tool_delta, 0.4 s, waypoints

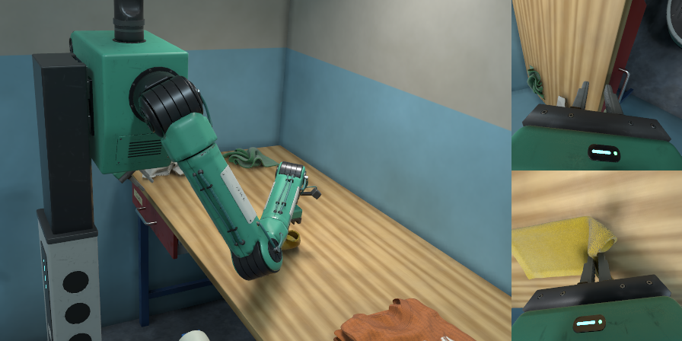R 131 836 1566, -5 100 8, 47 9 -88, 8. L -334 826 1880, 57 77 29, -68 64 -35, 31. Base. Camera 1696, 2 37 93, 100 -6 0

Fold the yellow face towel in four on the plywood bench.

R501469480488500500497 L500500500 B500500500
